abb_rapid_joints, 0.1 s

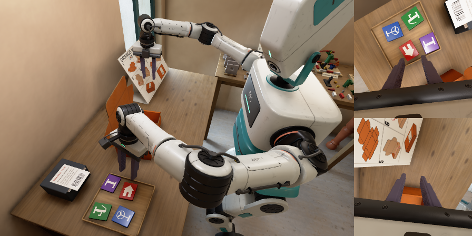R joints 104 33 -92 60 -82 101 -62, 582 -276 1001, 0 0 -100, -100 1 0, 40. L joints 111 28 -118 83 -80 81 -67, 552 220 906, 9 19 -98, 89 -45 -1, 46. Torso joints 309. Base. Camera 365 549 1547, 5 -71 -71, -99 -12 6
T_ROB_R: MoveAbsJ [104.3,33.3,-91.8,60.2,-82.4,101.1,-62.0], vmax, fine, tool0;
T_ROB_R: g_MoveTo 39.9;
T_ROB_L: MoveAbsJ [111.0,28.5,-118.0,82.6,-80.1,80.5,-67.4], vmax, fine, tool0;
T_ROB_L: g_MoveTo 46.3;
Set_torso [309.2];
Set_base [0.0,0.0,0.0];

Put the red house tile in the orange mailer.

T_ROB_R: MoveAbsJ [104.2,33.2,-91.8,60.0,-82.4,101.1,-62.0], vmax, fine, tool0;
T_ROB_L: MoveAbsJ [109.8,28.6,-118.8,81.4,-80.1,80.4,-62.2], vmax, fine, tool0;
T_ROB_L: g_MoveTo 67.3;
Set_base [-0.1,0.0,0.0];
